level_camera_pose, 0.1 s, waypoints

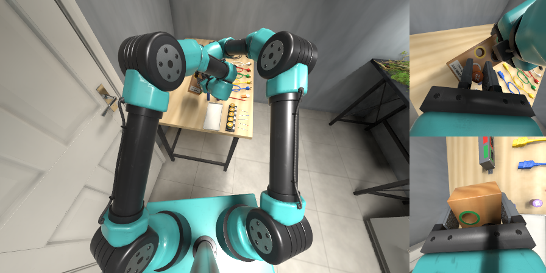R -16 467 803, -24 69 69, 92 39 -8, 75. L -17 467 671, -50 29 82, 81 -18 56, 21. Camera 1488, 0 84 55, 100 0 0
R496617451476569569592539492075 L496617418450529582581482556021

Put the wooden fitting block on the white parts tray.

R496617451476569568592539492065 L495618419450529581581483556000
